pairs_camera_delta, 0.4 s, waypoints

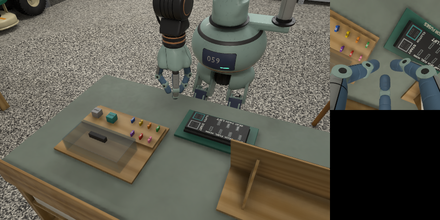R 28 -56 726, 4 76 65, 89 27 -36, 21, tips 0 -19 146, 16 9 146, -16 9 146. Base. Camera 1354, -4 -76 -65

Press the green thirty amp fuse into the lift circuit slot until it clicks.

position x=-51 y=+70 z=+55 rotation rx=-0.1 ry=+0.1 rz=+0.7 thumb thumb_x=+0 thumb_y=+0 thumb_z=+0 index index_x=+0 index_y=+0 index_z=+0 middle middle_x=+0 middle_y=+0 middle_z=+0 | base forward=+0 left=+0 turn_left=+0.0
